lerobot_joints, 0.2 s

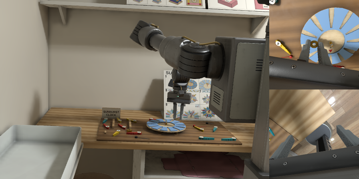R joints 133 43 -118 132 -71 25 -154, 402 -283 258, 0 0 -100, -50 -87 0, 110. L joints 105 27 -122 110 -62 5 150, 489 210 84, 0 0 -100, 35 93 0, 20. Torso joints 713. Camera -963 526 488, 98 -6 -19, -6 -100 5
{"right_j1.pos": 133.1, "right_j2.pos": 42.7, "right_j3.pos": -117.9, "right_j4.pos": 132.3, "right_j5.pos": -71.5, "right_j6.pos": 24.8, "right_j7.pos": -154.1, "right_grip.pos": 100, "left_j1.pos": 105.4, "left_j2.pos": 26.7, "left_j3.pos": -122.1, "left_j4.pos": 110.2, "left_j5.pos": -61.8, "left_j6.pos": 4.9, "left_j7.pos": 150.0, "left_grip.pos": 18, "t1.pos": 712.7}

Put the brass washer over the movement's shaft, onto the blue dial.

{"right_j1.pos": 133.2, "right_j2.pos": 42.8, "right_j3.pos": -117.9, "right_j4.pos": 132.3, "right_j5.pos": -71.5, "right_j6.pos": 24.9, "right_j7.pos": -154.2, "right_grip.pos": 100, "left_j1.pos": 105.6, "left_j2.pos": 31.0, "left_j3.pos": -123.6, "left_j4.pos": 106.0, "left_j5.pos": -62.0, "left_j6.pos": 6.3, "left_j7.pos": 150.8, "left_grip.pos": 13, "t1.pos": 712.3}
